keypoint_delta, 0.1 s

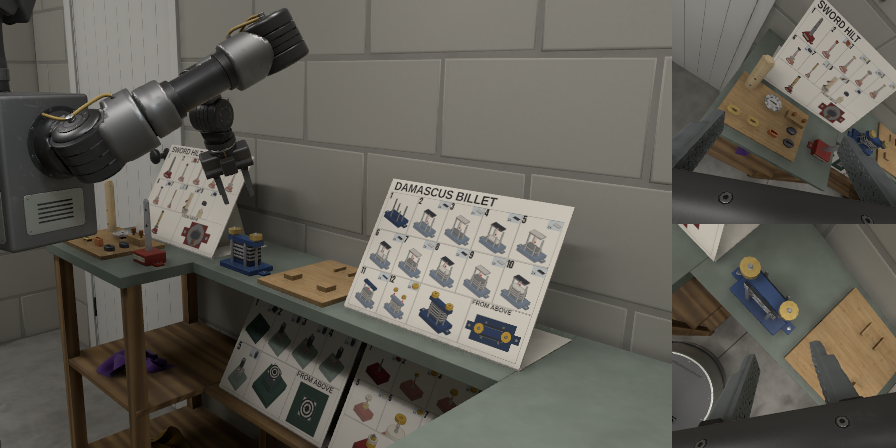R -228 275 1486, 19 91 38, 93 -29 22, 50. L -836 131 1723, 60 64 48, 79 -36 -50, 110. Base. Camera 1306, 0 23 97, 100 -1 0

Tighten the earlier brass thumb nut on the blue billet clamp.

done
